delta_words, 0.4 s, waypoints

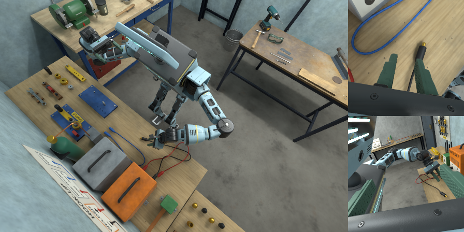R -282 732 738, 76 7 -65, -65 7 -76, 110. L -63 1072 345, -61 79 6, 12 1 99, 30. Base. Camera 1174, 8 89 45, 100 -9 0

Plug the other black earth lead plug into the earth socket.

R right 0 L left 17 down 30 away 42 cw 8 B500500500
